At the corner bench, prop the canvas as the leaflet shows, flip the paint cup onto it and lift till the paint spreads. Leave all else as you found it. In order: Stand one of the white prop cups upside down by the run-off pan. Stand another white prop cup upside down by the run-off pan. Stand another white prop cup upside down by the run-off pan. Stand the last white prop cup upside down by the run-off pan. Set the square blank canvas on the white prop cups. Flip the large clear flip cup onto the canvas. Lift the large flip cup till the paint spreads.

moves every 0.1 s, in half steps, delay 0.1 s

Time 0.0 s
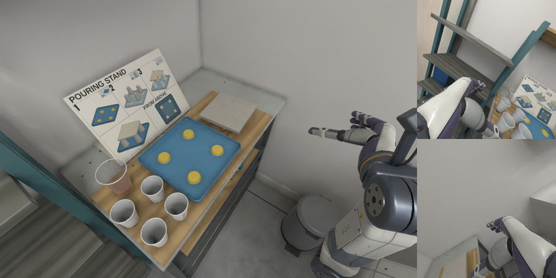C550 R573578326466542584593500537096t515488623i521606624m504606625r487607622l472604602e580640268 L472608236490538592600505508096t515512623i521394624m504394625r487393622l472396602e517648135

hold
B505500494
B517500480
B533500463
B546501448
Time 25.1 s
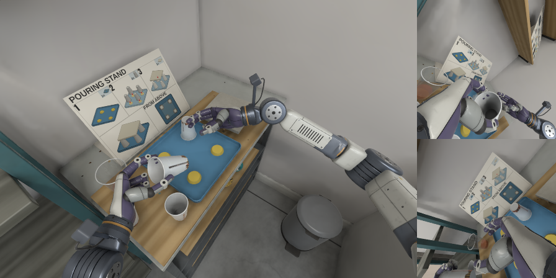C550 R495604346418500442447537576066t515506625i524587626m506587625r490540566l479539559e620623319 L474601311573501568568500427052t515490625i523423626m506422625r490459560l479459554e452648190

R526478422463498538500 L533492485533490455500
R524480430468498535500 L530492488531492459500
R517484446475498528500 L522494490524494468500
R510490465483498518500 L515496493515496479500
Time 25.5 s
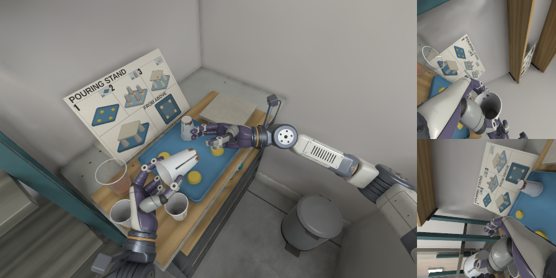C550 R500598331423466446436539566066t515506625i524587626m506587625r490540566l479539559e627632311 L480598308564466569571495430052t515490625i523423626m506422625r490459560l479459554e473662191

R504496483491498508500
hold
hold
hold
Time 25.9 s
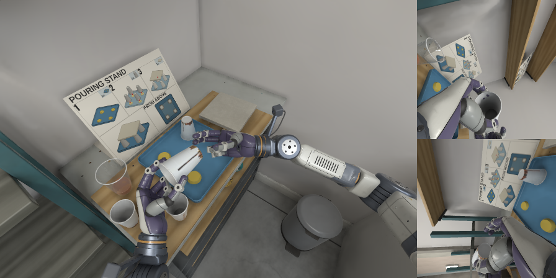C550 R501597328425459447434539564066t515506625i524587626m506587625r490540566l479539559e627634310 L481598308561459568572493431052t515490625i523423626m506422625r490459560l479459554e477664191

R492502491t500504500i500496500m500495500 L501500502
R483504480
R469506467t500504500i500496500m500495500
R463506462498500501500t500504500i500495500m500495500
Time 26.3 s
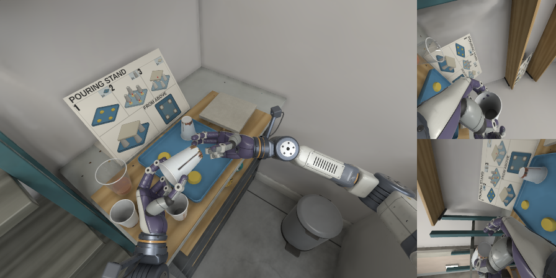C550 R499598326426459447433539564059t515509625i524584626m506583625r490540566l479539559e626633311 L482598308561459568572493431052t515490625i523423626m506422625r490459560l479459554e477664191

R467506464t500504500i500495500m500495500
R478504474t499504500i500495500m500495500
R489502486t499504500i500495500m500495500
Rt500504500i500495500m500495500
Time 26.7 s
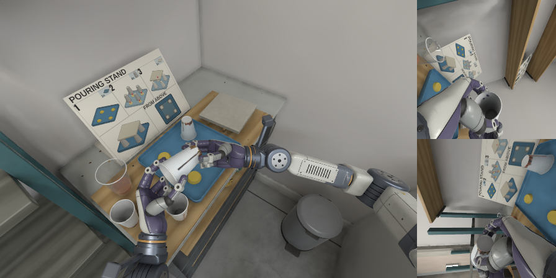C550 R493599319426458448433539563049t515514625i524578626m506577626r490540566l479539559e623631314 L482598308561459568572493431052t515490625i523423626m506422625r490459560l479459554e477664191

Rt500504500i500495500m500495500
Rt500504500i500494500m500494500
Rt500500499i500494500m500500499
Ri500497500 Lt499494499r500499499l500500499
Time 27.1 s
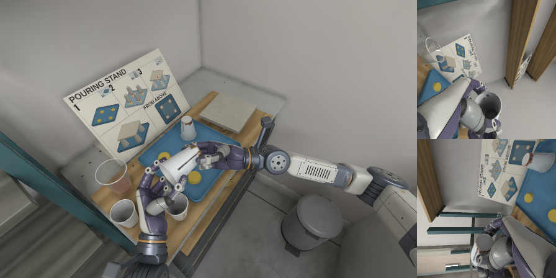C550 R493599319426458448433539563042t515516625i524572626m506573626r490540566l479539559e623630314 L482598308561459568572493431052t516490625i523424626m506422625r490459560l479459554e477664191

Rt500506499m500497499r500500499
Rt501508499i499498499m500495499r500500497l500500498 L500500500500498500500
Rt501508500
Rt501506500r500500497l500500497
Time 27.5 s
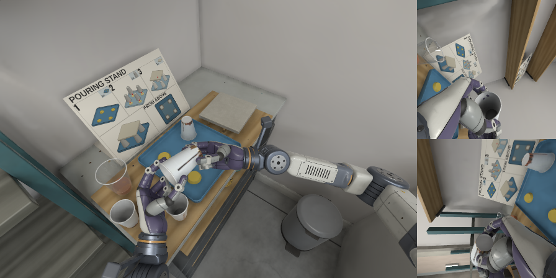C550 R493599319426458448433539563040t515517624i524572626m506573625r490540564l479539558e623630314 L482598308561459568572493431052t515490624i523424626m506422625r490458559l478459553e478664192

Rr500500497
Rl500501498 Lt500498500i500501500m500501500
Rr499501498l500501498 Lt500501500i501500500m500499500
Lt500502500i500498500m500498500
Rr500501498 Lt500504500i500496500m500495500
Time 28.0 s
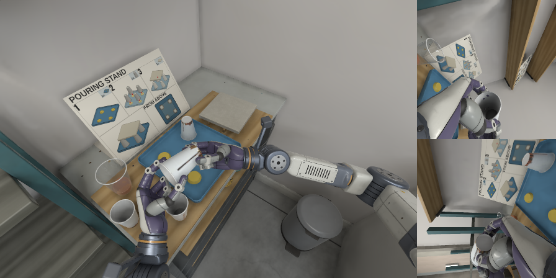C550 R493599319426458448433539563040t515517624i523572625m506572625r490541561l479540555e623630314 L482598308560459568572493431053t515490624i524423626m506422625r490458559l478459553e478664192

Rr500501499 Lt500510500i499486500m500489500r500500502l500500501
Lt500511500i500484500m500486500r500500503l500501504
Rl500500499 Lt500507500m500489500r500499503
Lr500500502l501501504
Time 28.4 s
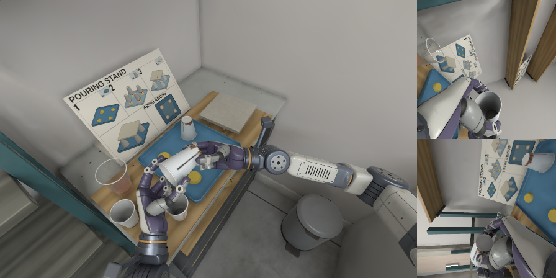C550 R493599319426458448433539563040t515517624i523572625m506572625r490542560l478540554e623630314 L482598308560459568572493431076t515500624i523408626m506409625r490458561l478460556e478664192

Lr500500502
Lr500500502
L499500498r500500502l500500501
Ll500500501
R501500502 Lr500501501
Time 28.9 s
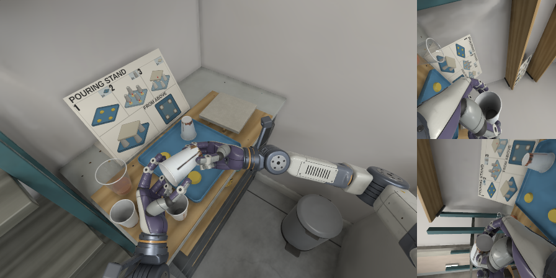C550 R493599319426458448433539563040t515517624i523572625m506572625r490542559l478540554e623630314 L482598308560459568572493431080t515501624i523406626m506406625r490458564l479461559e478664191

hold
R508500512 L489500490r500501501
R520500530503500498500t499506499r500500499 L473500472499500503500r500501501
R513500546512500490500 L466502465492502513500
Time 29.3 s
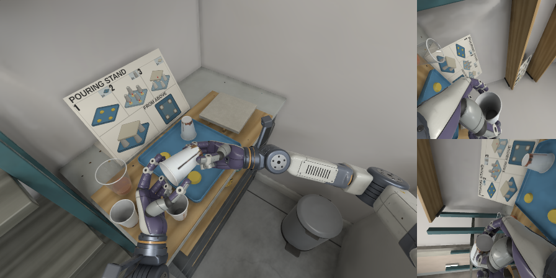C550 R494599321426458448433539563040t515517624i523572625m506572625r490542559l478540554e624632312 L480598306560459568573493432080t515501624i523406626m506406625r490459565l479461559e475664189

R489498553526498478500 L475504473479504526500
R464496554538496471500 L488506489469506537500
R450498556542496466500 L497510499466506539500
R448498553541498464500e441438545 L500510504464506540500
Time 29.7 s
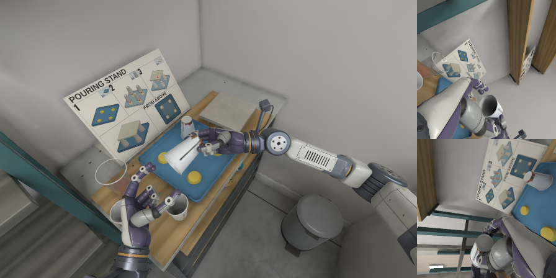C550 R491600331422481440438536570040t514517624i523572625m506572625r490542559l478540553e617625319 L476600302568482571572496430080t515501624i523406626m506406625r490460566l479461559e459655184

R449496550541500464500e438436540 L503508505465506542500e423430509
R449496547542498466500e431442533 L504508502465506542500
R448498545542498466500e425444527 L504510502465506542500
R447498546541498464500e423442521 L503510505465506542500
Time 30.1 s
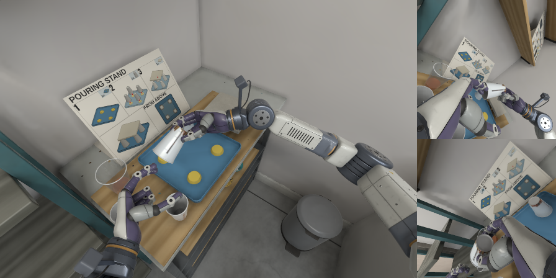C550 R480601341423518439444529578040t514517624i523572625m506572625r490542559l478540553e603613326 L477603303570519568570499428080t515501624i523406626m506406625r490460566l479461559e445641187

R445496547541498464500e417438515 L504508507465506542500
R446498545540498467500e416440509 L506508506465506542500
R448502541540498467500e418442503 L507510507464506540500
R450510540540498467500e421444496 L508510509464506540500
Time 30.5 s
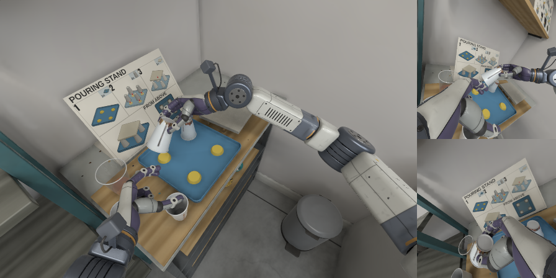C550 R470602350433552447449519584040t514517624i523572625m506572625r490542559l478540553e586601328 L477607303562554557567501426080t515501624i523406626m506406625r490460566l479461559e438627195

R452518536539498468500t501506499 L508510509465506542500
R457536530535498470500 L508514509467506541500
R465556523535498473500 L508520509467506538500
R475576516530500476500 L509538506471506533500
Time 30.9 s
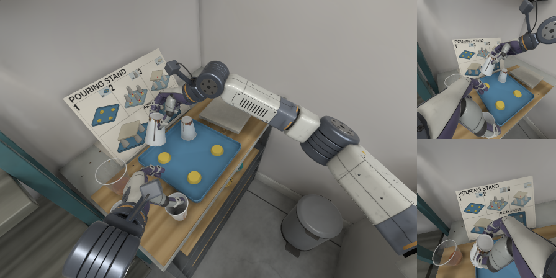C550 R461608358449578463450508586040t515517624i523572625m506572625r490542559l478540553e572593326 L478610304545581538564501423080t515501624i523406626m506406625r490460566l479461559e437615207

R485590507524500482500 L506564506477504527500
R494592502517500486500 L505576504486502519500
R496574498512498490500 L502568503
R497546499 L502546499
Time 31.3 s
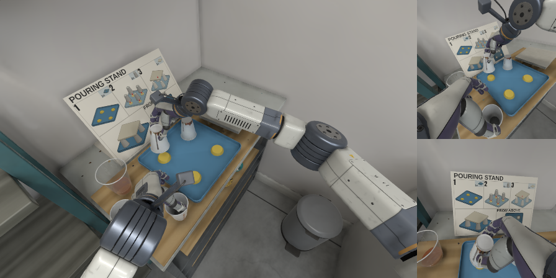C550 R459625360460588476450501586040t515517624i523572625m506572625r490542559l478540553e569598324 L479623305531592525562500421080t515501624i523406626m506406625r490460566l479461559e438616210

R499522498503500498500 L501522497500500500500
hold
hold
hold
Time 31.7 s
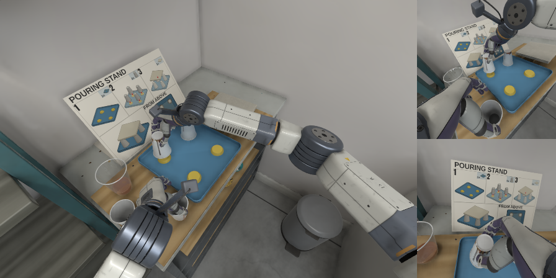C550 R459630360461589478449500586040t515517624i523572625m506572625r490542559l478540553e569599324 L479627305531592525562501421080t515501624i523406626m506406625r490460566l479461559e439618209

R500508500 L498514501
R500520500502500499500e501500502 L498530501
R501530502 L498542501499500498500e501518487
R501534502501500497500 L499544503e501516487
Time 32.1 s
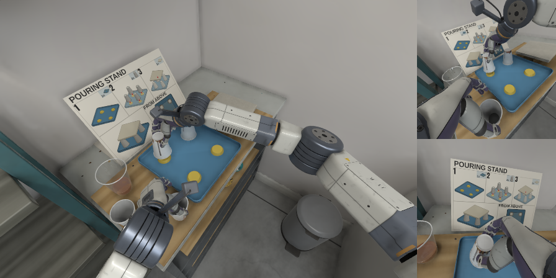C550 R459632360462590478449499586040t515517624i523572625m506572625r490542559l478540553e569600324 L479631305531592524562500421080t515501624i523406626m506406625r490460566l479461559e439620207

R500534500 L501546502
R499530498502500499500 L500540500
R502524499 L499532498
R502516499 L500522500
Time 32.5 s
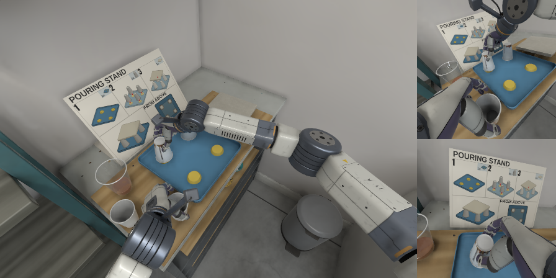C550 R459639360463590479449499586040t515517624i523572625m506572625r490542559l478540553e569603324 L479640305531592524562500421080t515501624i523406626m506406625r490460566l479461559e440624205

L500512500
hold
L502502499
hold
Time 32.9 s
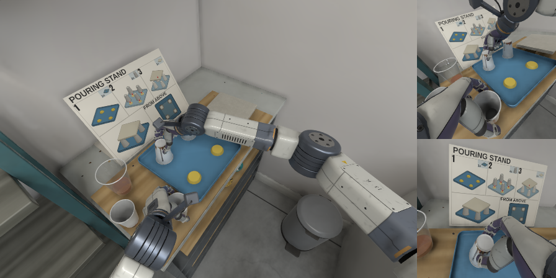C550 R459640360462590479450499586040t515517624i523572625m506572625r490542559l478540553e569603324 L479642305531592524562500421080t515501624i523406626m506406625r490460566l479461559e440625204

hold
Rt500503500i500499500m500498500 Lt500493500i500504500m500505500
Rt500499500i500499500m500499500
Rt500498500i500502500m500502500 Lt500493500i500504500m500505500
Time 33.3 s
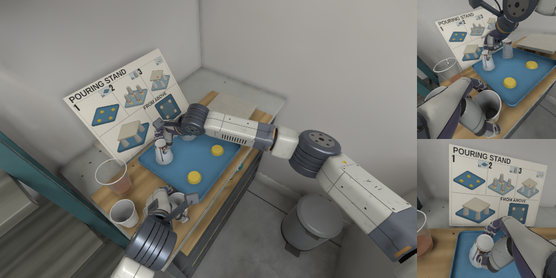C550 R459640360462590479450499586041t515516624i523572625m506573625r490542559l478540553e569603324 L479642305531592524562500421072t515497624i523409626m506410625r490460566l479461559e440625204

Rt500496500i500504500m500504500 Lt500494500i500504500m500505500
Rt500490500i500514500m500513500r500500502l500500502 Lt500494500i500504500m500505500
Rt500490500i500514500m500513500l500499504 Lt500494500i500504500m500505500
Rt500494500i500510500 Lt500495500i500504500m500505500
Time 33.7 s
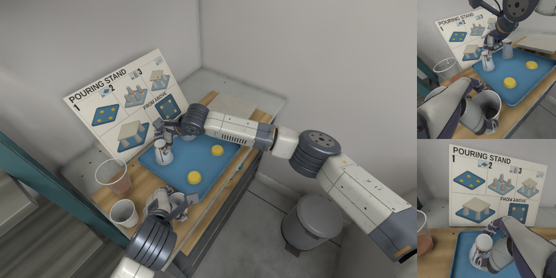C550 R459640360463590479450499586061t515507624i524584626m506583625r490542560l478540555e569603324 L479642305531592524562500421061t515490624i523413626m506415625r490460566l479461559e440625204

Rr500500502l501499504 Lt500495500i500504500m500505500
Rl501500502 Lt500501500i500504500m500505500
Rr500500502l501500502 Li500504500m501500500
Rr500500502 Li500505500m500499500
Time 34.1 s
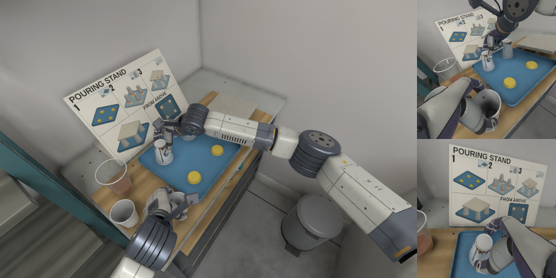C550 R459640360463590479450499586066t515506624i524587626m506587625r490542562l479539559e569603324 L479642305531592524562500421056t515490624i523418626m506419625r490460566l479461559e440625204

Rr500500502 Li500505500
Li500505500
Rr500499501 Lt500496501i500501500m500502500
Rr500499501 Lt500491500i500501499m500503499r500500498l500500498
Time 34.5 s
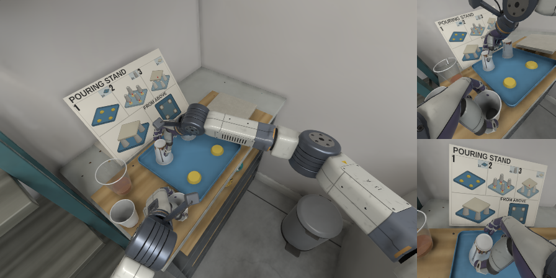C550 R459640360463590479450499586066t515506624i524587626m506587625r490541564l479539559e569603324 L479642305531592524562500421056t515491624i524422626m506418625r490460566l479461559e440625204

Lr500500497
R501488502497500502500r500499501 L498484501502500499500i500503500m500502500l501500497
R501464502493500504500 L498458501504498495500t500495500i500505500m500503500r500500497
R507432500488502510500 L499424498508498490500r500500497l501499498
